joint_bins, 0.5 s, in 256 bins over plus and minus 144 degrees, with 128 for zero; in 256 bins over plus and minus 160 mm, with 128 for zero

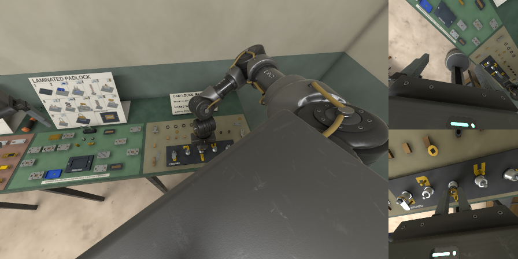R joints 72 39 -115 122 -65 -31 17, 342 -259 65, 0 0 -100, -48 -88 0, 20. L joints 124 25 -121 96 -72 29 158, 549 228 406, 0 0 -100, 0 -100 0, 110. Torso joints 915. Head -36 58. Camera 106 -41 744, 43 -31 -85, -58 -81 0

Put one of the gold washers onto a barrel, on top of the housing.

128 128 128 127 128 128 127 27 128 128 128 128 128 128 128 255 128 128 128
